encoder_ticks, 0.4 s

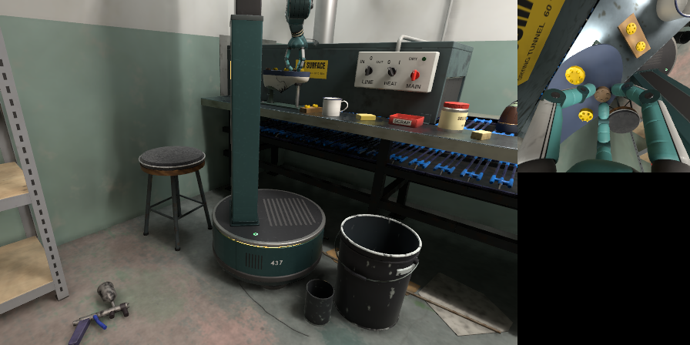R joints -82 -2 100 -21 -64 -146, 163 337 883, -1 -1 -100, -62 -78 1, 29, tips 0 -23 152, 19 11 152, -20 11 152. Torso joints 821. Base. Camera -197 -1219 910, 11 93 -35, 99 -11 3
1117,2024,3186,1811,1320,385,29,0,-23,152,19,11,152,-20,11,152,821,0,0,2048

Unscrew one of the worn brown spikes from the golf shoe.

1052,2133,3059,1595,968,974,32,0,-24,152,21,13,152,-21,13,152,821,0,0,2048
